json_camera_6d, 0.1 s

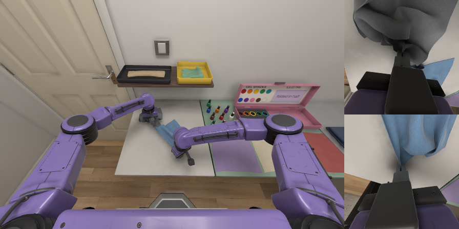R 46 231 655, -1 63 77, 82 -44 37, 2. L -141 54 814, 2 65 76, 98 -14 10, 3. Base. Head 0 50. Camera 679, 0 -64 -77
{"right": {"position": [0.046, 0.231, 0.655], "rotation": [-0.575, -0.637, 0.513, 0.818, -0.440, 0.371], "gripper": 0.002}, "left": {"position": [-0.141, 0.054, 0.814], "rotation": [-0.175, -0.743, 0.646, 0.984, -0.143, 0.103], "gripper": 0.003}, "base": [0.000, 0.000, 0.000], "head": [-0.001, 0.872]}

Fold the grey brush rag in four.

{"right": {"position": [0.050, 0.236, 0.653], "rotation": [-0.576, -0.623, 0.529, 0.818, -0.440, 0.371], "gripper": 0.002}, "left": {"position": [-0.136, 0.057, 0.810], "rotation": [-0.173, -0.754, 0.634, 0.985, -0.134, 0.109], "gripper": 0.002}, "base": [0.000, 0.000, 0.000], "head": [-0.002, 0.871]}
